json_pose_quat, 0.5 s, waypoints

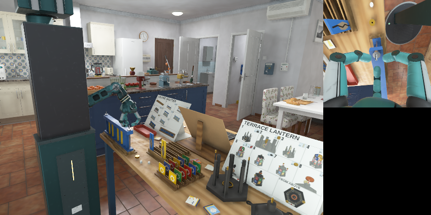R -52 -366 182, 1 0 -100, 66 75 0, 30, tips 0 -24 136, 20 12 136, -20 12 137. Base. Camera -1031 190 589, 74 -62 -25, -64 -77 2
{"arm": {"position": [-0.052, -0.366, 0.182], "rotation": [0.005, 0.353, 0.936, 0.001], "gripper": 0.030, "thumb": [0.000, -0.024, 0.136], "index": [0.020, 0.012, 0.136], "middle": [-0.020, 0.012, 0.137]}, "base": [0.000, 0.000, 0.000]}

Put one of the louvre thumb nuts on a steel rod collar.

{"arm": {"position": [-0.051, -0.366, 0.210], "rotation": [0.001, 0.353, 0.936, 0.003], "gripper": 0.032, "index": [0.021, 0.012, 0.136], "middle": [-0.021, 0.012, 0.137]}, "base": [0.000, 0.000, 0.001]}
